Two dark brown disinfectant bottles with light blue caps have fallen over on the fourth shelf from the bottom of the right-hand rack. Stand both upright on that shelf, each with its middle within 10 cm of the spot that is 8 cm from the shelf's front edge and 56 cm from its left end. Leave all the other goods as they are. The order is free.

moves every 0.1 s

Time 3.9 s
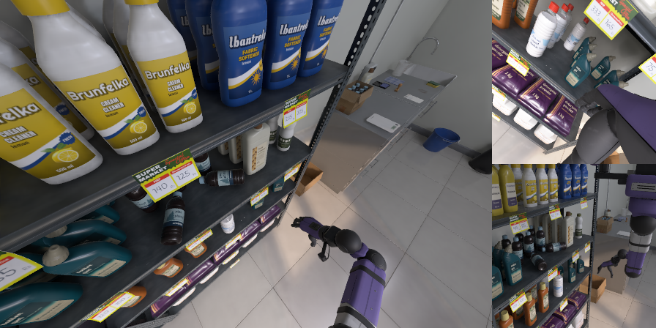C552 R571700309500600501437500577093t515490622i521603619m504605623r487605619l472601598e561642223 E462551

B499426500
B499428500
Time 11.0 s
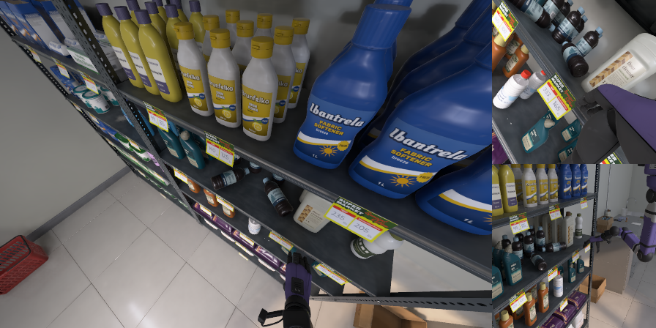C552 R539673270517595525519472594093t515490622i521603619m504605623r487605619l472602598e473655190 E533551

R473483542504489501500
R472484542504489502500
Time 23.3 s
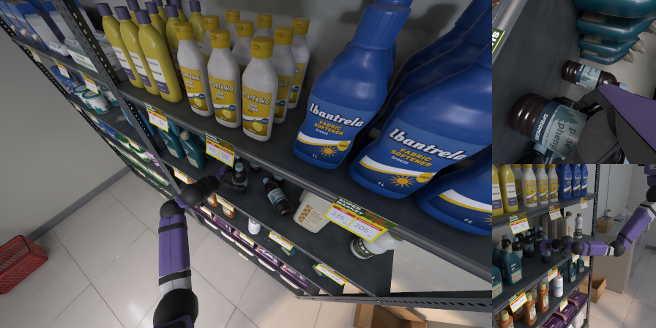C552 R493652352587546516480503598080t515500622i521595621m504595623r487595620l472600599e459637243 E533551

Rl500496502
Rl500497502
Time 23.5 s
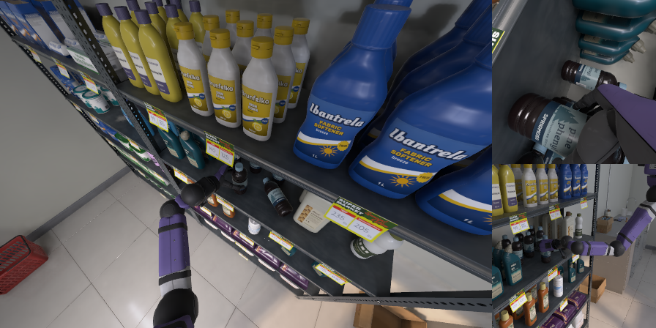C552 R493652352587546516480503598080t515500622i521595621m504595623r487595620l472597601e459637243 E533551

R499500500
hold
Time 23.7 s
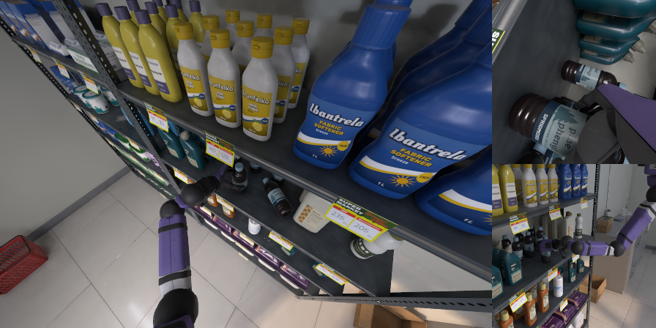C552 R493652352587546516480503598080t515500622i521595621m504595623r487595620l472596602e459637243 E533551

hold
hold
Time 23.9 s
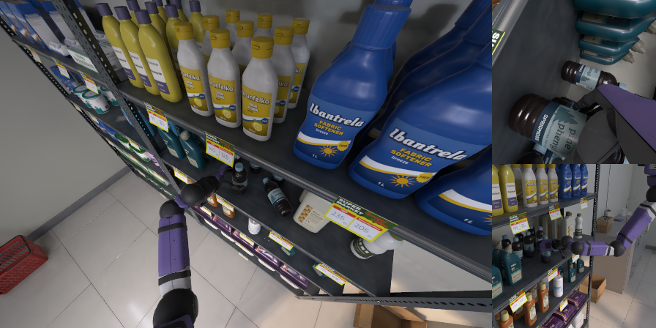C552 R493652352587546516480503598080t515500622i521595621m504595623r487595620l472595602e459637243 E533551

R491495499t500495500i500504499m500505500r500505500l500504498
R481490497t500490500i500508497m500510500r500510500l500507496
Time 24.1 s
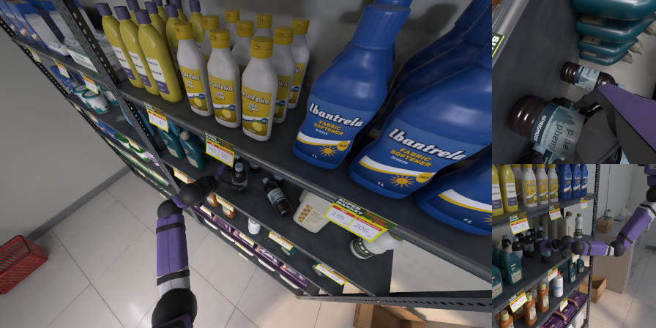C552 R491650352587546517480503598086t515497622i521598621m504598623r487599620l472597601e458637243 E533551

R472485495
R468483494
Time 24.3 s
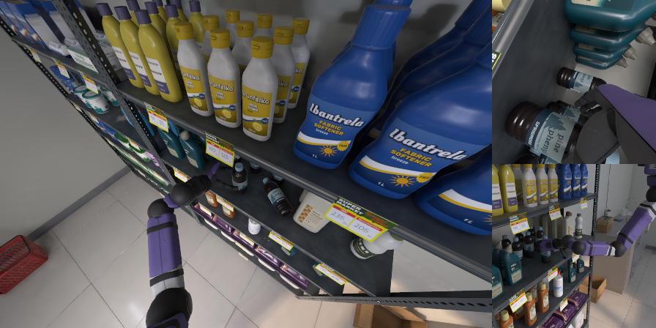C552 R485647351587546517480503598093t515491622i521603619m504604623r487605620l472602598e455636243 E533551

R463477492503500501500i500502500
R462474490507501503500
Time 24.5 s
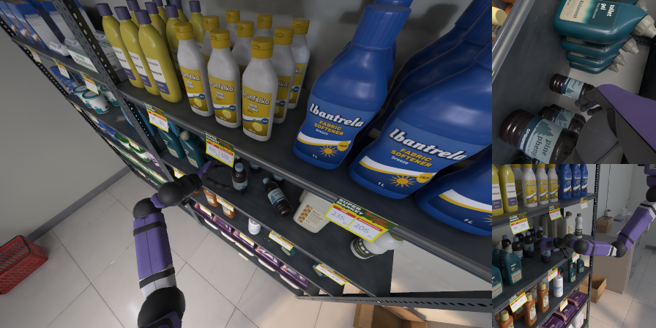C552 R477642349587546518480499598093t515490622i521604619m504605623r487605619l472602598e451634243 E533551

R472475489511503505500
R484477491514504507500
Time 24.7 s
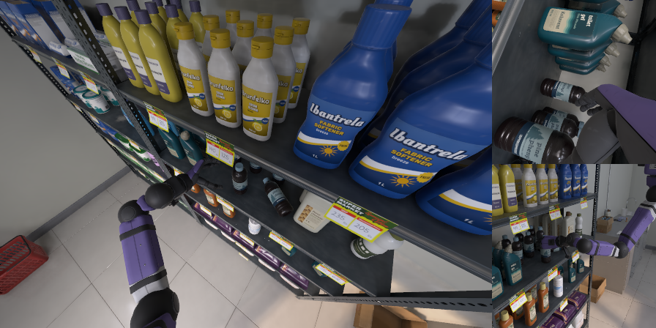C552 R471637347585548520482490598093t515490622i521604619m504605623r487605619l472602598e447634242 E533551

R496482491516504507500
R502486492516504508500
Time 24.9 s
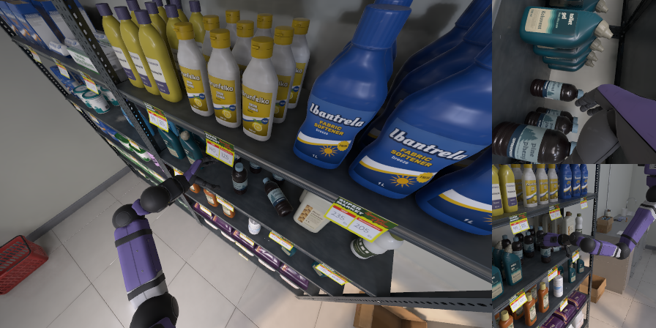C552 R471634345583551524486477596093t515490622i521604619m504605623r487605619l472602598e447636240 E533551

R506488492516504508500
R508488493516504508500
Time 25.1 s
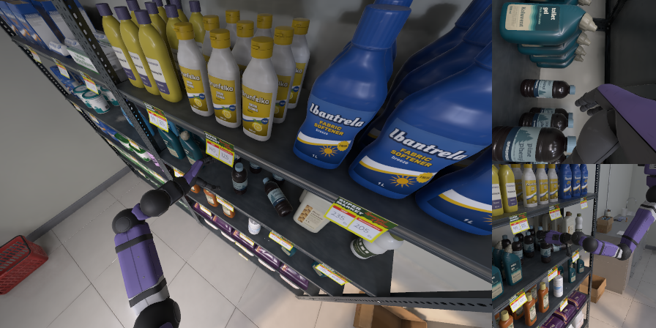C552 R472632344581552527489468594093t515490622i521604619m504605623r487605619l472602598e448638237 E533551

R511491492516504508500
R514491493516505509500
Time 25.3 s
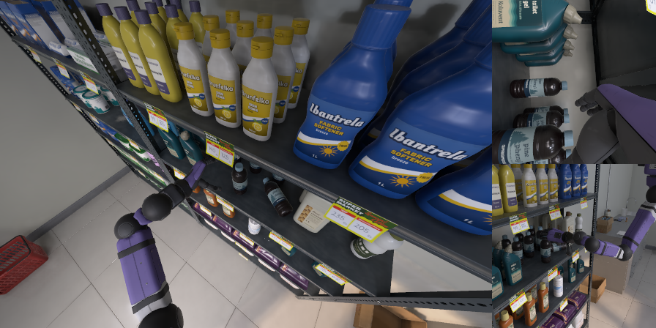C552 R474629342578554532496454589093t515490622i521604619m504605623r487605619l472602598e450640235 E533551

R515492493516505509500
R517494493515505510500
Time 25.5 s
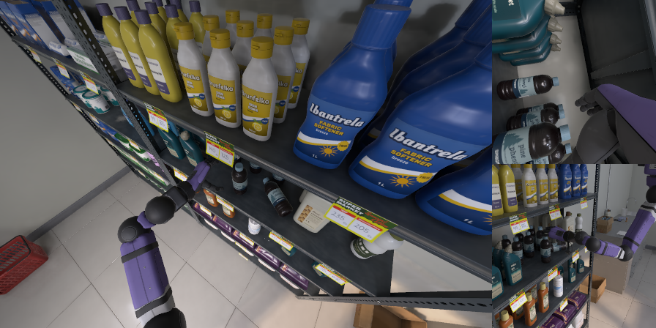C552 R477628341575556535503444583093t515490622i521604619m504605623r487605619l472602598e452641233 E533551

R520497493514505510500
R522497494514505511500
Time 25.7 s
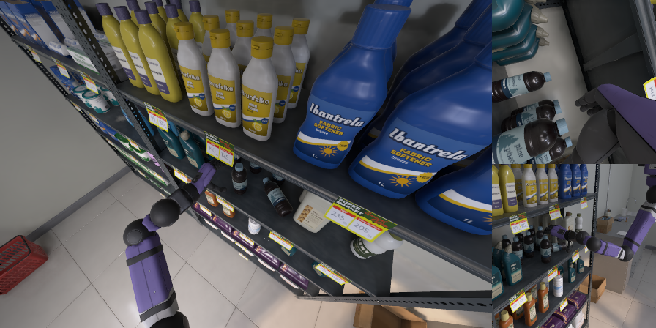C552 R482627339572558538510436577093t515490622i521604619m504605623r487605619l472602598e454643231 E533551

R525499494512506512500
R527501494511506514500
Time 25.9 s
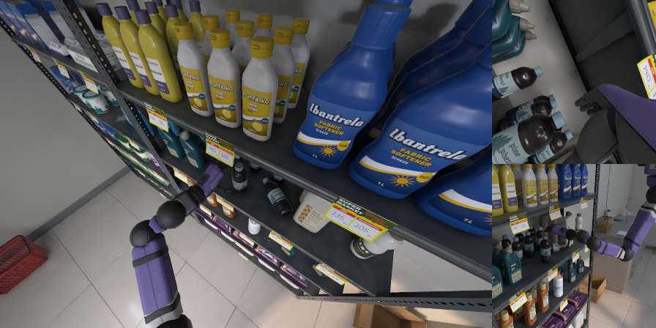C552 R487627338568561541520432570093t515490622i521604619m504605623r487605619l472602598e456644230 E533551

R528502496510506515500
R530503496508506515500
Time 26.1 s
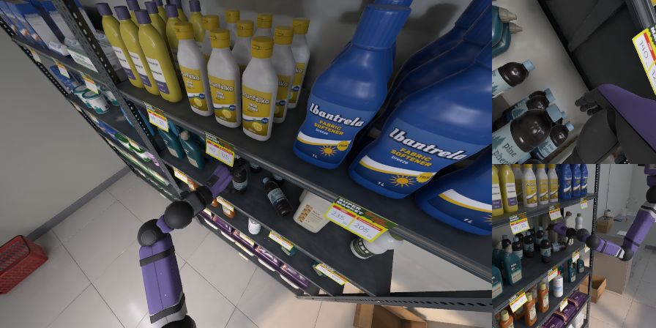C552 R493628337562566543531430564093t515490622i521604619m504605623r487605619l472602598e458644230 E533551

R530504498506506516500
R530507498505506517500
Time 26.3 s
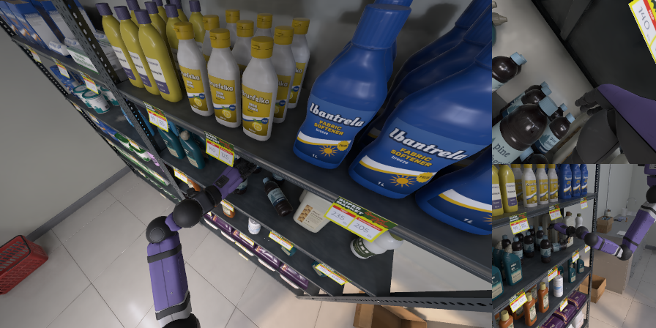C552 R499629337556571543542431560093t515490622i521604619m504605623r487605619l472602598e461644231 E533551

R529510499504506517500
R529513499503506517500
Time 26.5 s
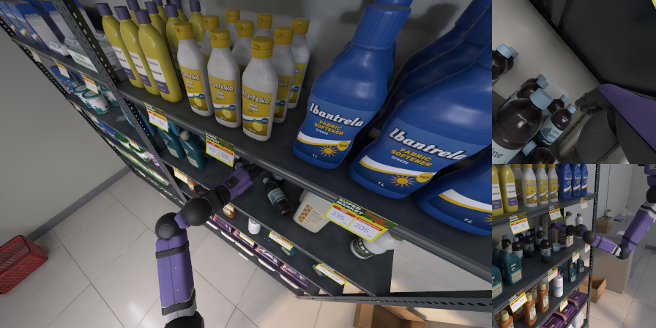C552 R505632337548577543553436556093t515490622i521604619m504605623r487605619l472602598e463644232 E533551

R529515500502506517500
R529516500501506518500
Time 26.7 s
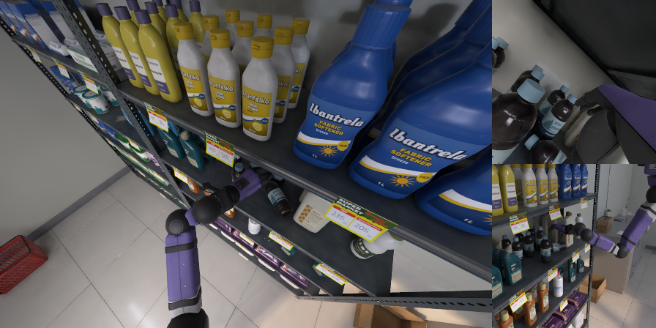C552 R509634337542580542560441553093t515490622i521604619m504605623r487605619l472602598e466643234 E533551

R528517500501505518500
R527518500500505518500
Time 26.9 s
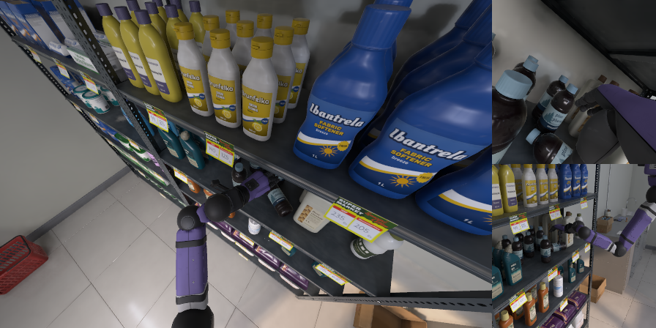C552 R516639337530586541572451550093t515490622i521604619m504605623r487605620l472602598e469642236 E533551

R527518500500506518500
R527517501500506517500
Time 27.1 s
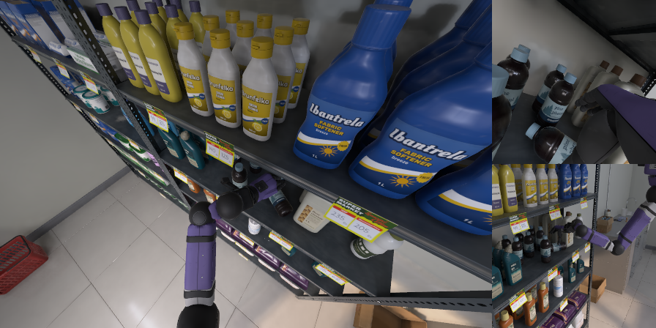C552 R522643337520589540580461546093t515490622i521604619m504605623r487605620l472602598e472641238 E533551

R525517499499505516500
R523516499499505515500
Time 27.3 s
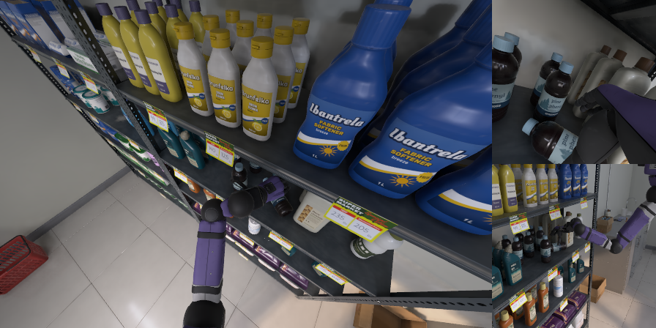C552 R527647337511591539585471544093t515490622i521604619m504605623r487605620l472602598e475640239 E533551

R519512500499504513500
R515511500499504510500
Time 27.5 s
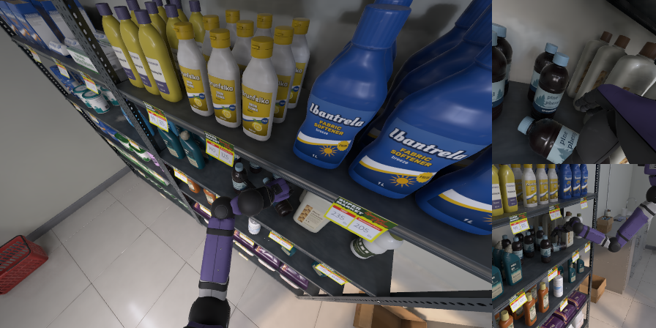C552 R530649337505592538588478542093t515490622i521604619m504605623r487605620l472602598e479639241 E533551

R508505500500502506500
hold
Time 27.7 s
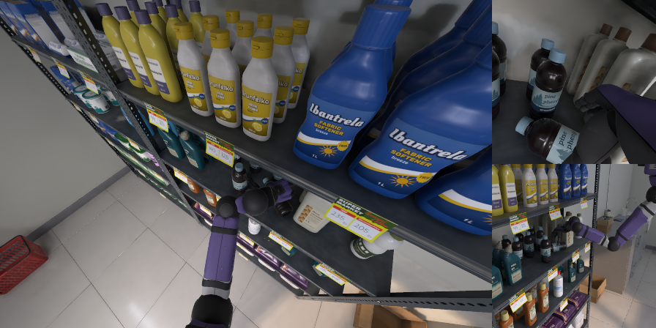C552 R532650337501593538590482540093t515490622i521604619m504605623r487605620l472602598e480639242 E533551

hold
R500500500
R500502500t500505500i500496501m500496500r500496500l500497502
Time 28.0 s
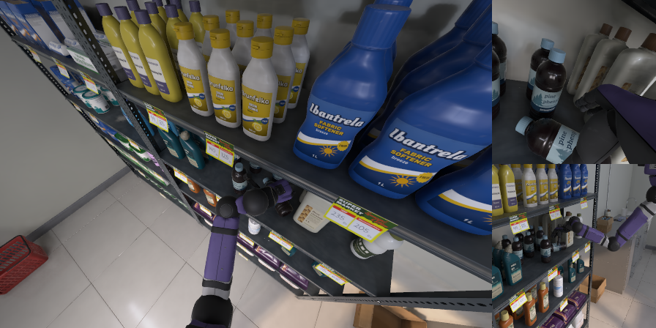C552 R532650337501592538590482540093t515490622i521604619m504605623r487605620l472602598e480639241 E533551

R501512502t500513500i500489503m500488500r500488500l500491505
R502523504t500512500m500488500r500489500
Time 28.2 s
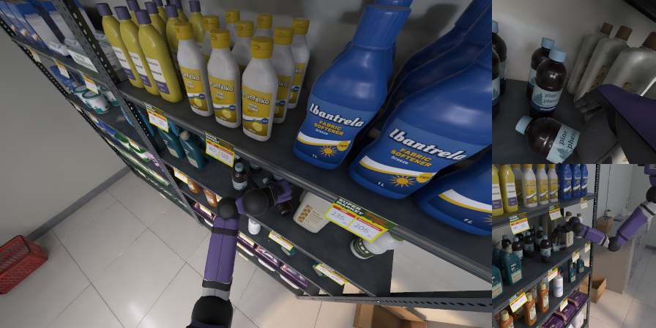C552 R532652337501593538590482540089t515496622i521599620m504600623r487600620l472598600e480639241 E533551

R502530505t500512500m500489500r500490499l500491504
R500531506500500500500t500512500i500491502m500488500r500490500l500490504
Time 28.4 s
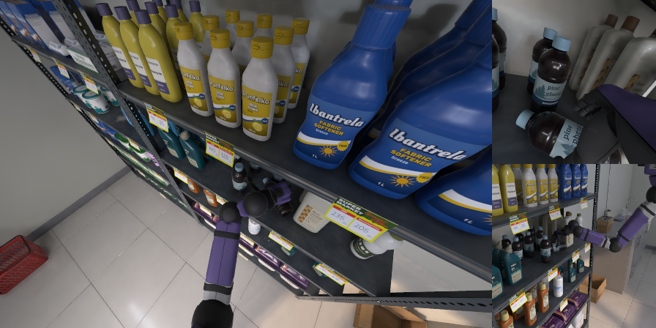C552 R532658338501593538590483540074t515503622i521593622m504592623r487593620l472592603e481641238 E533551

R500525505t500510500i500484501m500488500r500489500l500490503
R500518504t500507500i500484501m500488500r500488500l500489503
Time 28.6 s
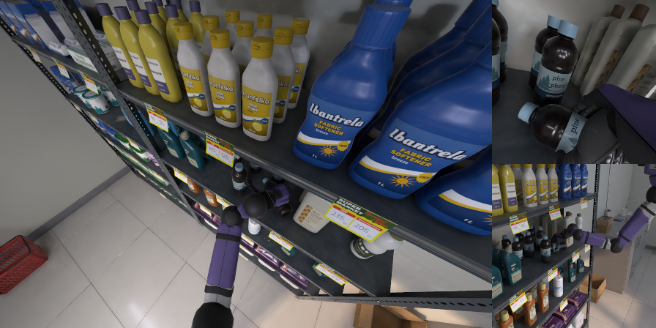C552 R532664340501593538590482540061t515510622i521586623m504586623r487587620l472586605e481642236 E533551

R499511501t500499500i500498500m500500499r500501500l500499500
Rt501510499i500499500m500500499r500500499l500502499
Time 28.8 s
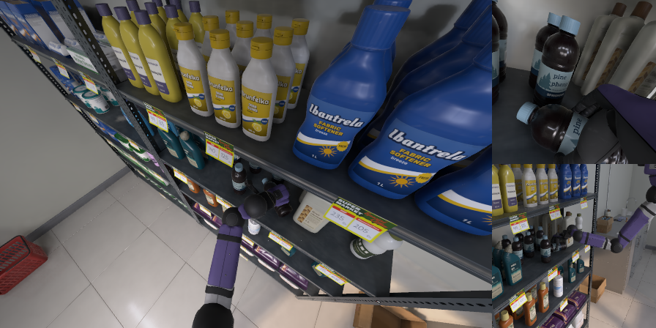C552 R533665340502592538590482540062t515506622i521583623m504584623r487584620l472584606e481642236 E533551

Rt502525497i500493500m500497499l501500500
Rt502531494i499484500m500491499r500495500l499500500
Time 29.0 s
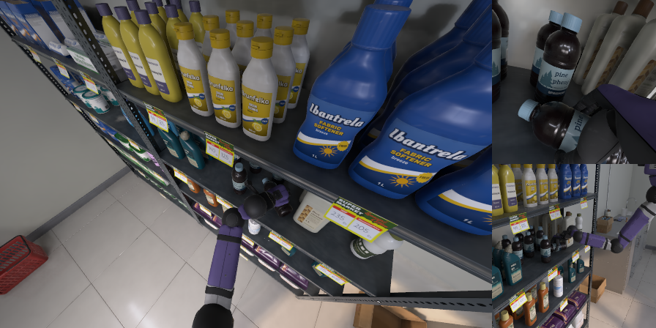C552 R532666340502593538590482541061t515510622i521586623m504586623r487586619l473587605e481642236 E533551

Rt501528495i499483500r500494500l499501500
Rt502531493i499479499m500487499l499498501
hold
Rt502531493i500480499r501494500
